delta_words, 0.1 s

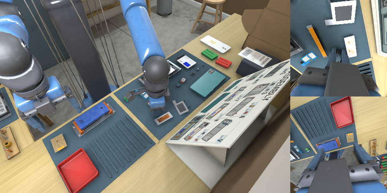R -260 410 244, 0 100 0, -84 0 -55, 94. L 16 567 354, 0 100 0, 9 0 -100, 18. Base. Camera 581, -4 80 60, 100 4 0

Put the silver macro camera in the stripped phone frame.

R right 0 L right 0 close 3 B500500500
